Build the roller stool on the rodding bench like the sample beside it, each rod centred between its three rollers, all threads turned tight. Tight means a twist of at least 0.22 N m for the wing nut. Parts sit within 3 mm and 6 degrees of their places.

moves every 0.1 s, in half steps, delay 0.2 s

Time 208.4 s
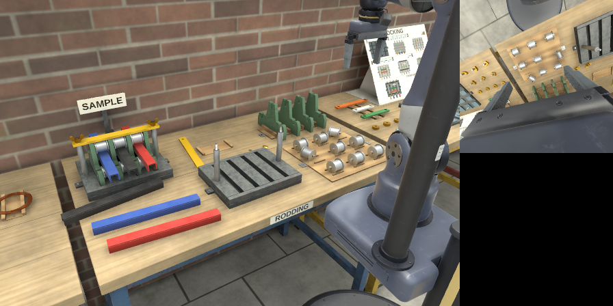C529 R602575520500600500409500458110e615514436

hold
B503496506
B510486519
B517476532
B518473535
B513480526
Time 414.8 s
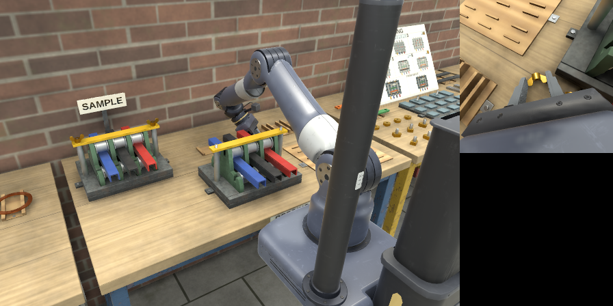C529 R533658537564574478475493403039e528566488

R493438490488496523500
R490434483486494531500
R484434474485494535500
R481442467485494535500
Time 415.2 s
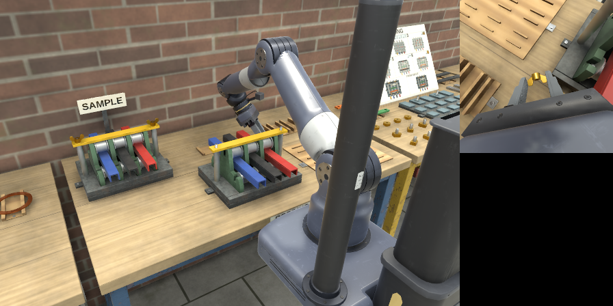C529 R532647535555580475479484404039e532559485

R476444462487494534500
R473448455490494535500
R470454450491496537500
R469458446491496537500
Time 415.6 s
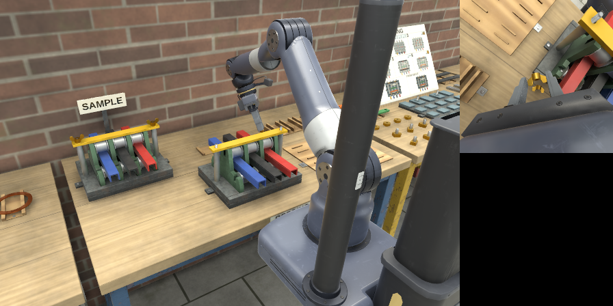C529 R527635528534589468490470405039e538546478

R468462444492496536500
R467466442495498537500
R466468441498498538500
R464470442500500538500
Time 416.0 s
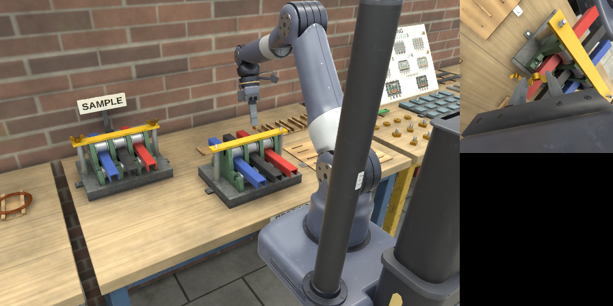C529 R520626516509593464503463407039e544535469

R464474442501502537500
R464476440502502539500
R464476440504502538500
R464476442508504536500
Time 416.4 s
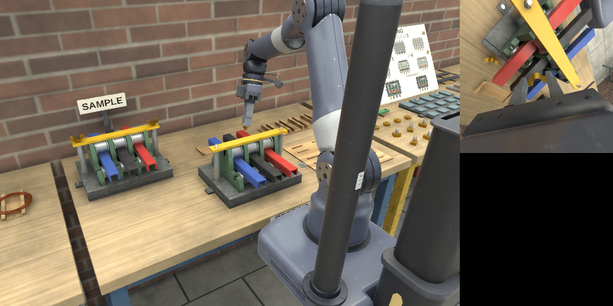C529 R512620504483592464513465407039e550526457

R464476442510506535500
R464476442510508535500
R463476444511512534500
R463478444512514532500
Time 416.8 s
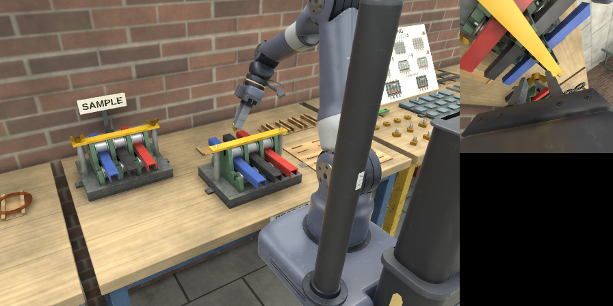C529 R503615491457585470517475405039e555519444

R465480443516514530500
R467490447517516527500
R472504453515518524500
R481516469512514517500
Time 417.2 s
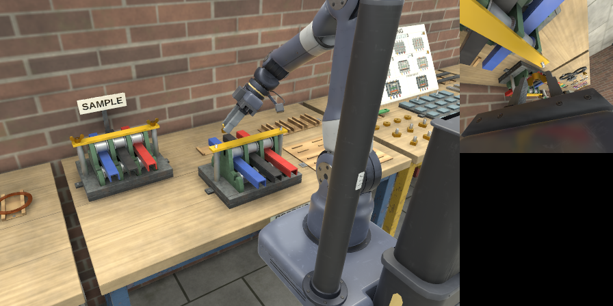C529 R494611477433573487510491401039e562514424

R491524484509510511500
R497522497505506506500
hold
hold
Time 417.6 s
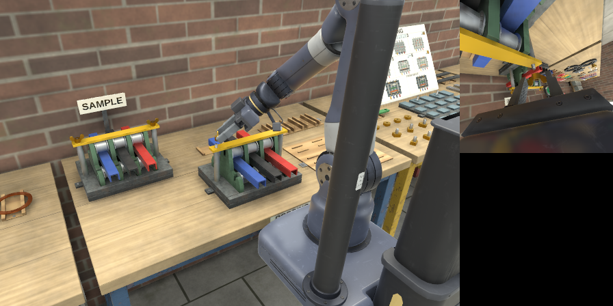C529 R492615472426568498502499400039e563514421

hold
R498502501498500501500
R496506500
R494508501
R496508502
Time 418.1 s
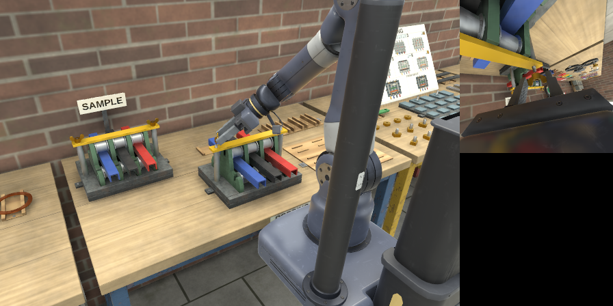C529 R491616472426567498502499400039e563514423

R498508501
R498508501
R500508500
R500506500
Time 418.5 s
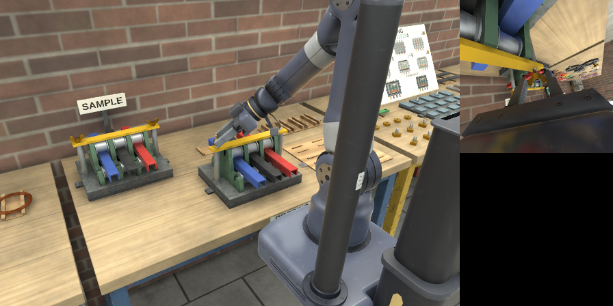C529 R490618473426567498502498400039e561514425

R500504500
hold
hold
R502504499500500500513
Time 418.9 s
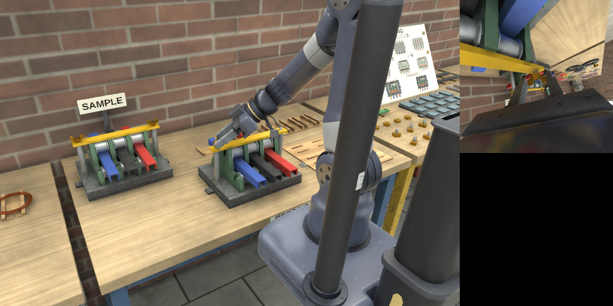C529 R490619473425567498502498400039e561515426

hold
R500502500
hold
hold
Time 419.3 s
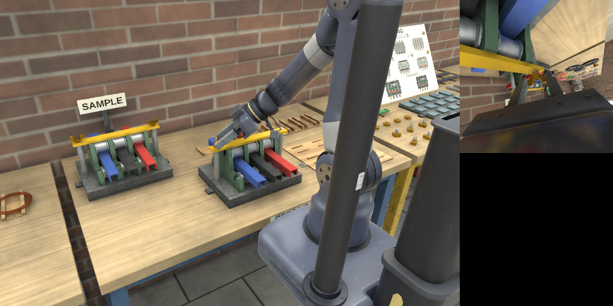C529 R490619473425566498502498400039e561515426

hold
hold
hold
R500500500498502492500
R500502500498502477500
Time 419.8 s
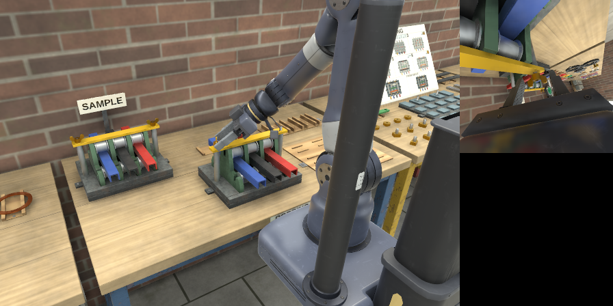C529 R490619473425567498502498400052e560515426

R502502499499504465500
R502502499499504463500
R500502500499504463500
R501502502499504463500
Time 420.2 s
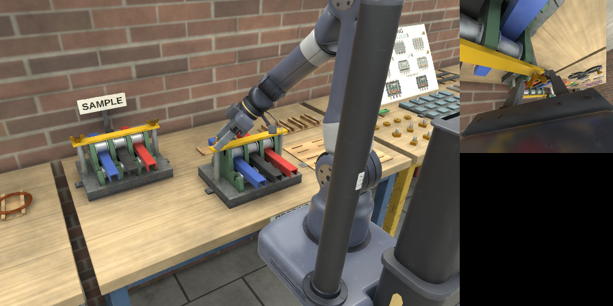C529 R490620472436577498500498400052e561514423

R502502499499504463500
R503502501500504462500
R503502501500506461500
R503500501499506463500
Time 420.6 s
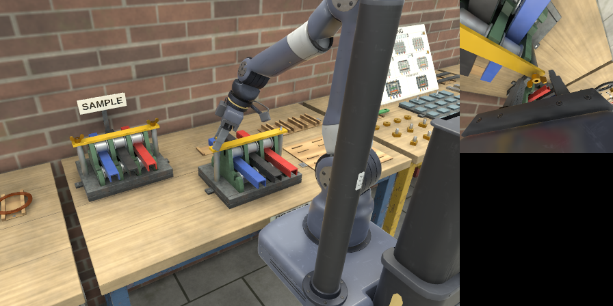C529 R490620472460592499497498400052e559514423

R503502501499504463500
R503502501499504463500
R500500500498504472500
R502500499500502487500
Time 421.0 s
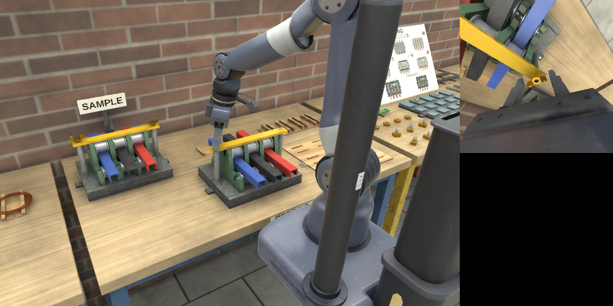C529 R490621473487599500493499400052e553516427

hold
hold
hold
R480498509498500501500
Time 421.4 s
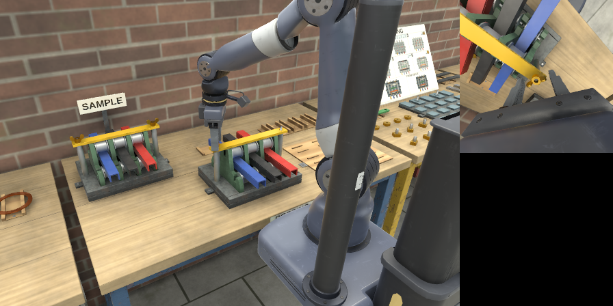C529 R490621472501600501491501400052e548517429

R462498522
R468500537
R490500546
R508498547
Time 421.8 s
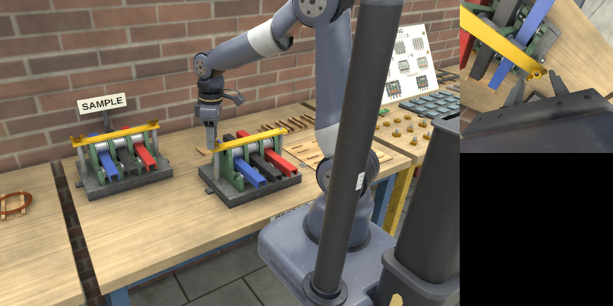C529 R485621476500600500491500400052e543519433

R520498539
R532498523
R541500508
R543500498
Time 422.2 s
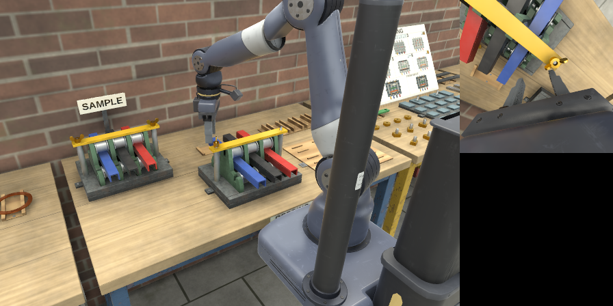C529 R486621484500600499491499400052e542520436

R544500491
R533498476
R520498462
R502500457
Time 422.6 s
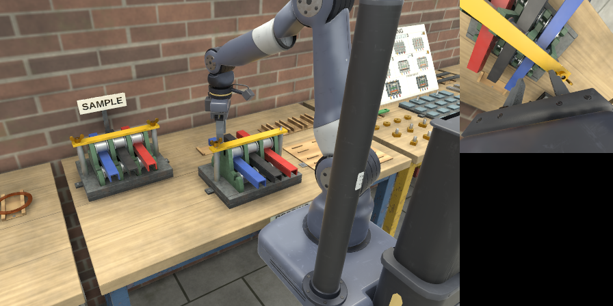C529 R494621485500600500491500400052e547518434

R487500457
R471500471
R461498492
R457498502
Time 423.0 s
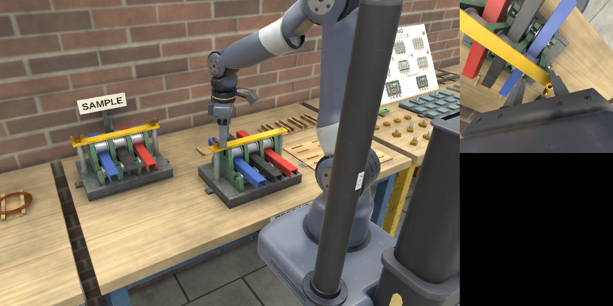C529 R495621476500600500491500400052e550517429

R458498510
R471500524
R486500537
R502498543
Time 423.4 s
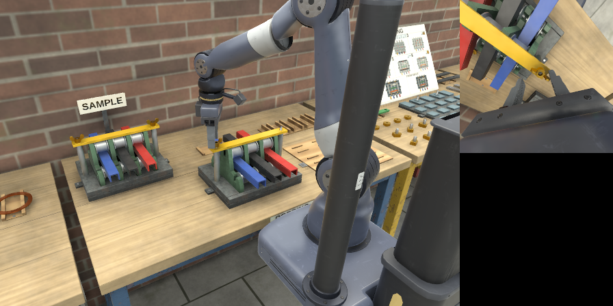C529 R486621476501600500491500400052e545518432

R517498541
R532498527
R542500509
R545500497
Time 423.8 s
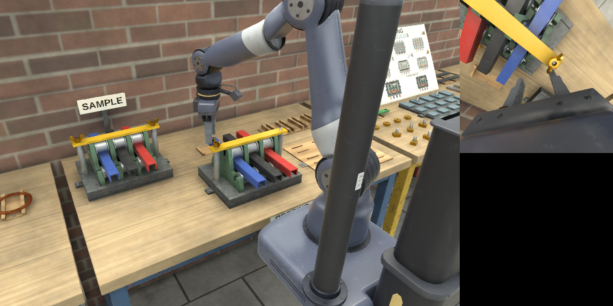C529 R486621484500600499491499400052e542520436

R544500491
R535498475
R520498462
R502500457
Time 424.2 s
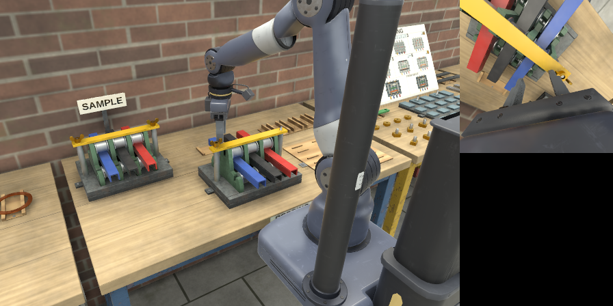C529 R494621485500600500491500400052e547518434

R486500460
R472500473
R462498489
R456498500
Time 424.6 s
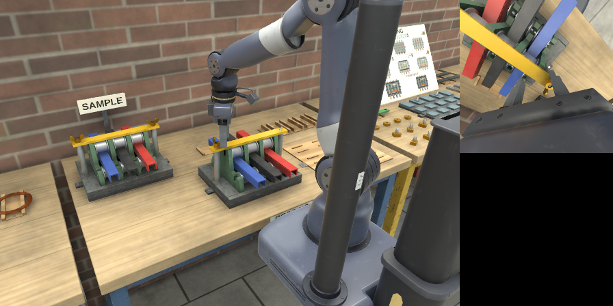C529 R495621477500600500491500400052e550517430

R458498508
R470500525
R484500538
R502498543
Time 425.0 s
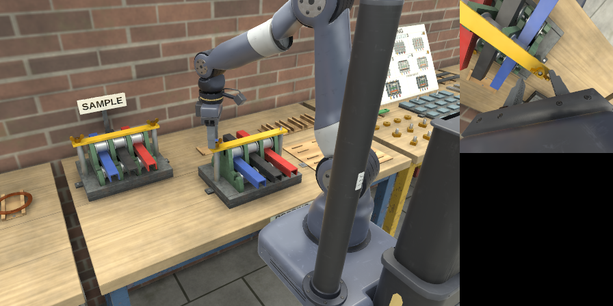C529 R486621476501600500491500400052e545518432

R518498540
R532498527
R542500509
R545500497
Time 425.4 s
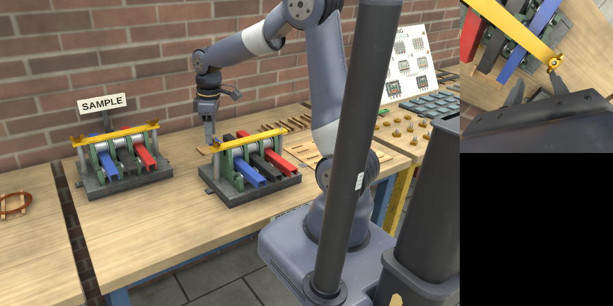C529 R486621484500600499491499400052e542520436

R544500491
R535498475
R520498462
R502500455
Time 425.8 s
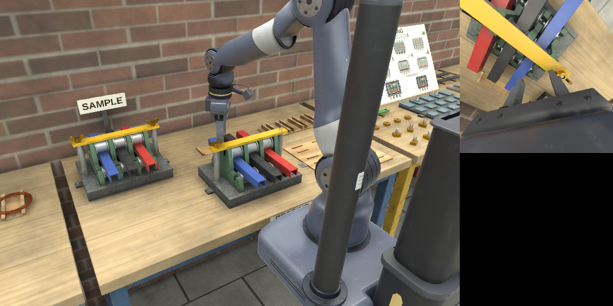C529 R494621485500600500491500400052e547518434

R487500457
R472500473
R461498492
R457498502
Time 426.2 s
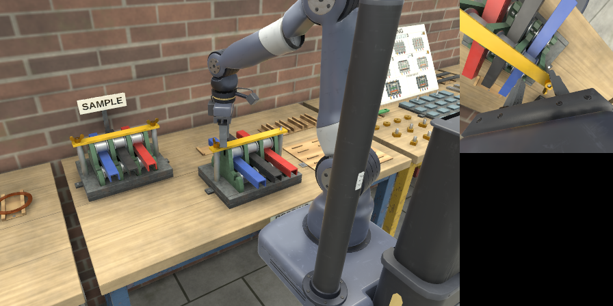C529 R495621476500600500491500400052e549517429

R458498510
R469500523
R484500536
R502498543
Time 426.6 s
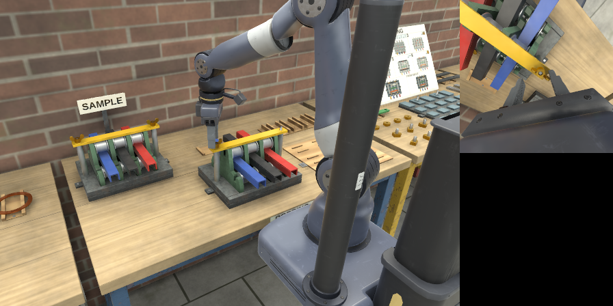C529 R486621476501600500491500400052e545518432

R519498542
R532498527
R542500509
R545500497
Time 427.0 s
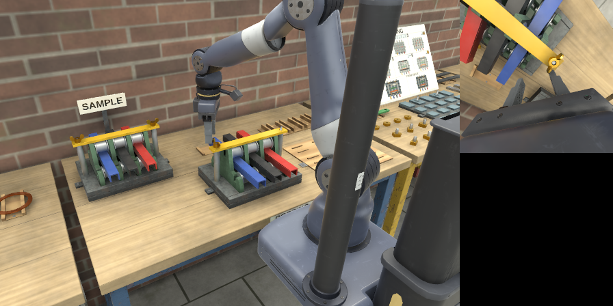C529 R486621484500600499491500400052e542520436

R544500491
R535498475
R520498462
R502500455
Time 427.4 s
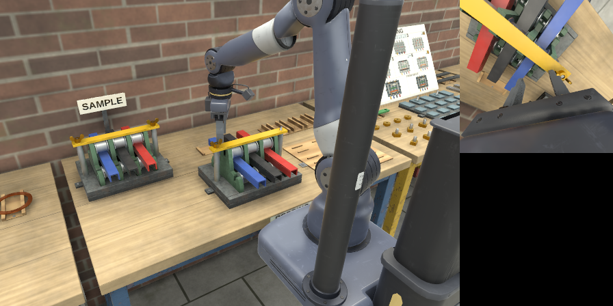C529 R494621485500600500491500400052e547518434

R485500458
R472500473
R463498491
R462498498
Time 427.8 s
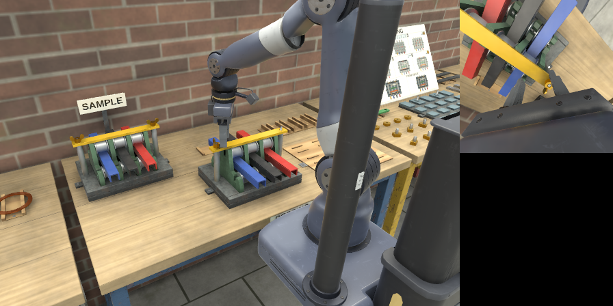C529 R495621476500600500491500400052e550517429

R471498498
R495500489
R517500484
R518498487
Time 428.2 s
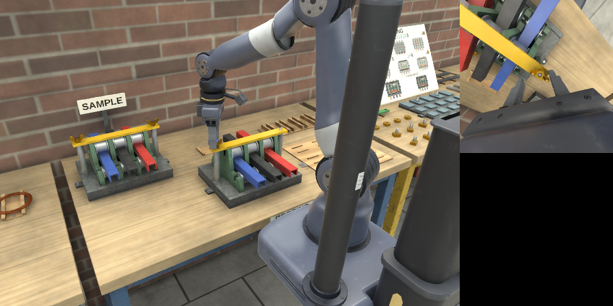C529 R488621475501600500491500400052e546518431

hold
hold
hold
R502500499500502500463
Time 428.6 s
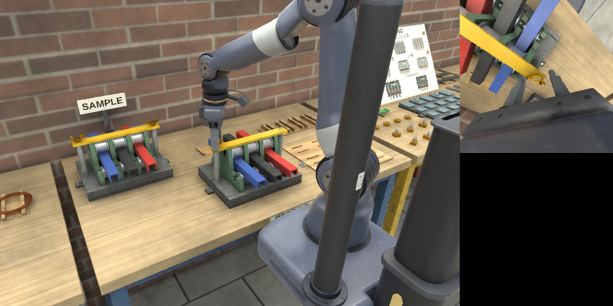C529 R490621472500600500491500400052e548517429

R502500499500504500500
R500498500500506500500
R501498502500508500500
R503500501500508500500
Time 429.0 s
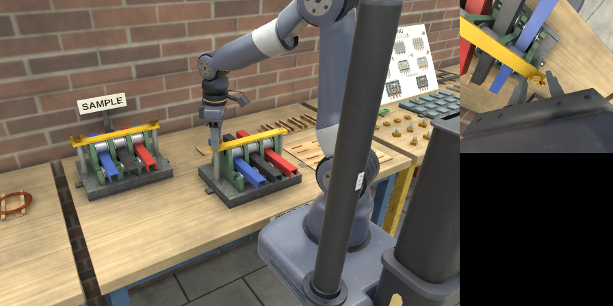C529 R490621472500600500489500401036e548517429

R503500501500510500500
R502500499500518500500
R502500499500532500500
R502500499500560500497
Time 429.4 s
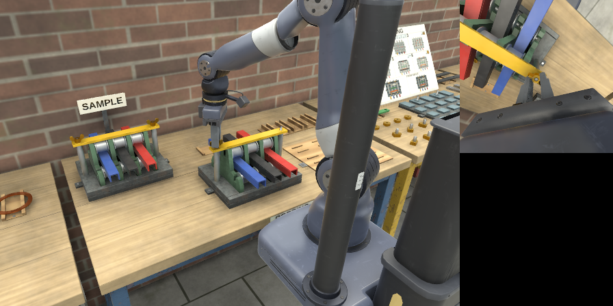C529 R490621473501600500479500402017e548517429

R502500499500586500500
R502500499500598500500
R502500499500602500500
R502498499500600500500
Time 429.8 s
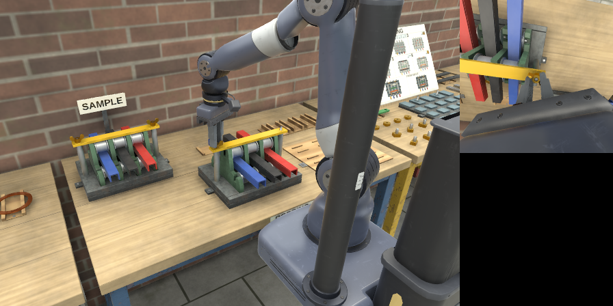C529 R490621473501600500436500423017e548517429

R502498499500600500500
R502498499500600500500
R502498499498600501500
R502498499498600501500
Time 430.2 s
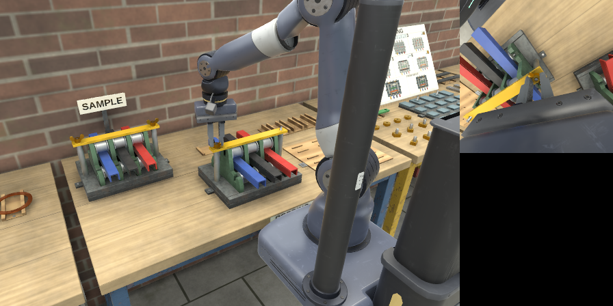C529 R490621473501600500401501489017e548517429

R502498499500602500500
R502498499500600500500
R502498499500594500500
R502498499500562500505
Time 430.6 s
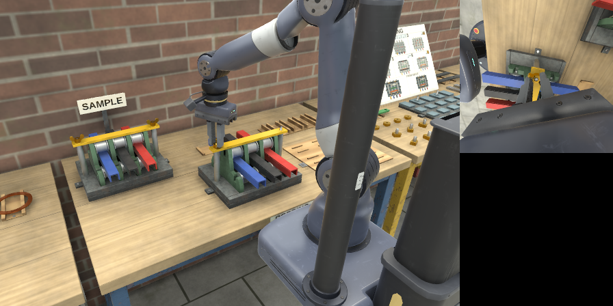C529 R490621473501600500420501560018e548517429

hold
hold
hold
hold
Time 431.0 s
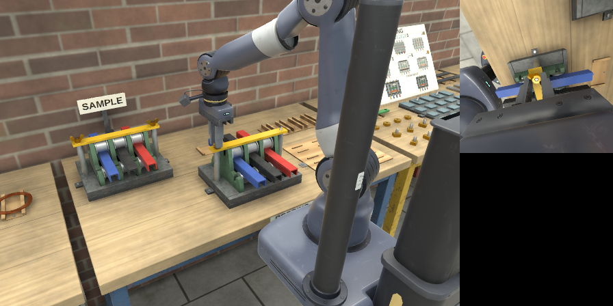C529 R490621472500600499444501583020e548517429

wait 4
R503498501
hold
hold
R503498501500506500526
hold
hold
hold
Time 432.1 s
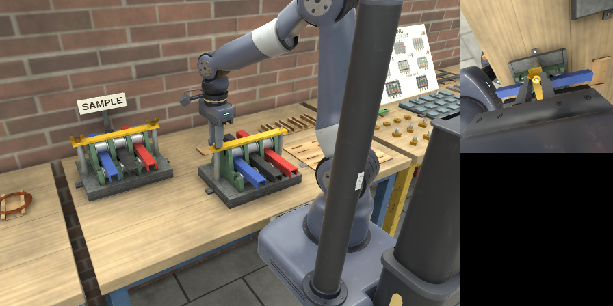C529 R490621472500600499445501584025e548517429

hold
hold
R502490499
R502476499
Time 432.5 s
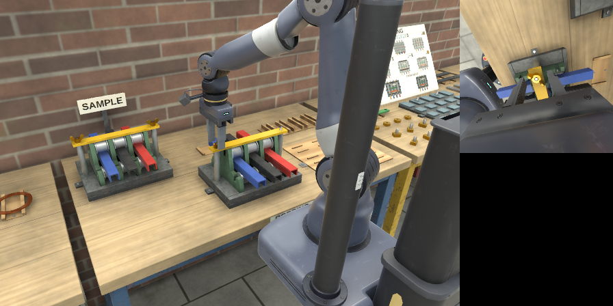C529 R490621473500600499447501585046e548517429

R502464499
R502460499
R502468499
hold
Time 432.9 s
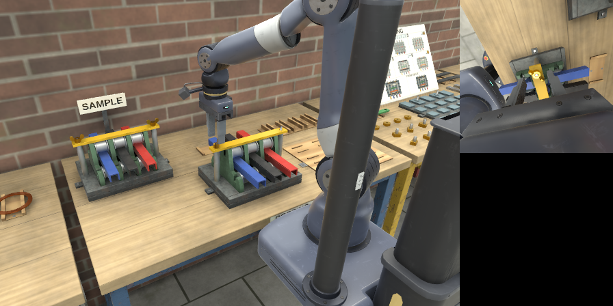C529 R490615472500600499447501585046e550516428

R503498501
hold
hold
hold
hold
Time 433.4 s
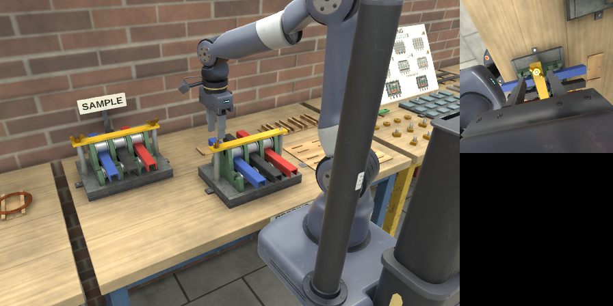C529 R490612473500600499447501585046e551516427

R500500500
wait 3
B502503500
B507510500
B511518500
B511518500
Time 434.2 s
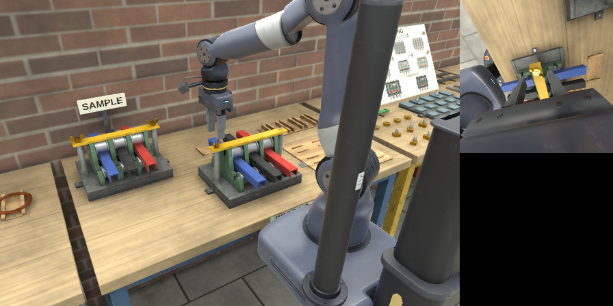C529 R490612473500600499447501585046e551516427

hold
hold
hold
hold
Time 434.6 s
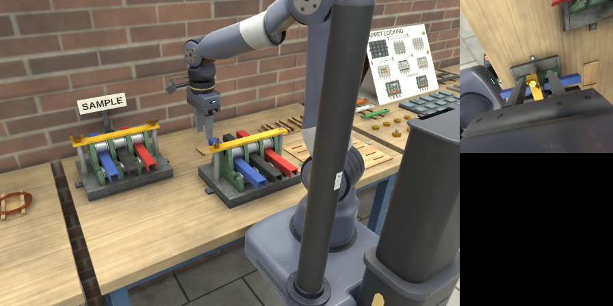C529 R482612473501600499447501585046e543516427

hold
hold
hold
R507494521494490501507
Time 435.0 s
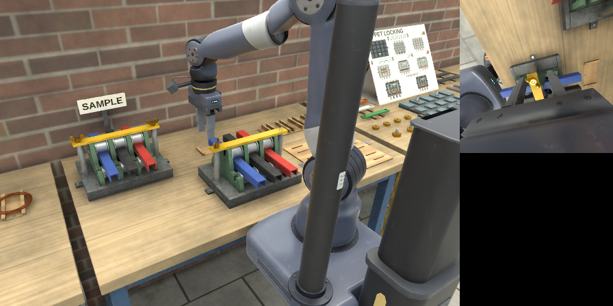C529 R483612473500600499447501585046e544516427

R512490545487478500500
R518492562484472499500
R521496570484468499500
R525500574484468499500
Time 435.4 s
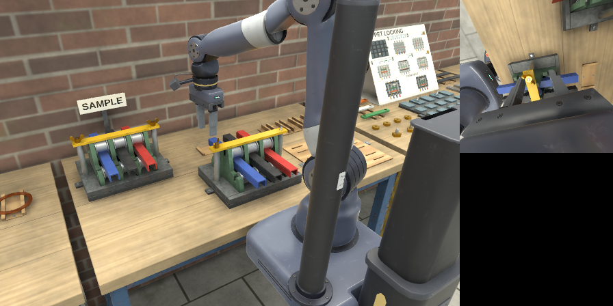C529 R484611478501600495440505580053e542517430

R526506576486468498500
R530514579488466497500
R532522580489464496500
R535528576489464496500
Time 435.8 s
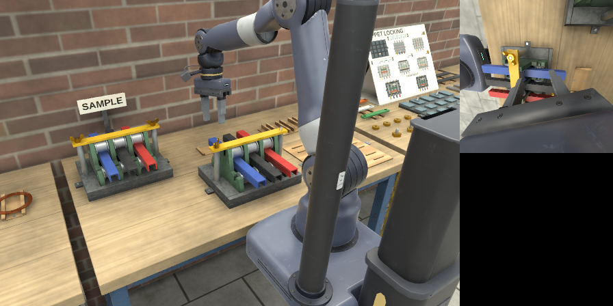C529 R488611494505598483423515562053e536521443

R536532574489466496500
R534538570491466495500
R533540566492464497500
R532542560490464498500
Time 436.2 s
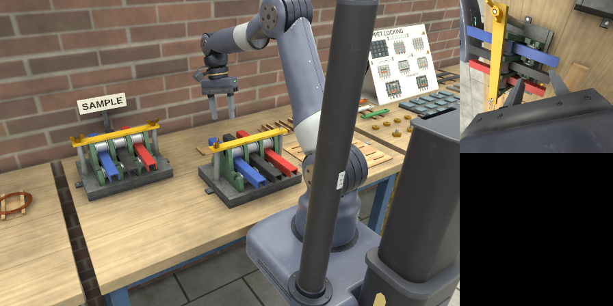C529 R496619513514596476409522535053e530532462

R533544553490466498500
R530544546490466498500
R529540539488466499500
R526540532486466498500
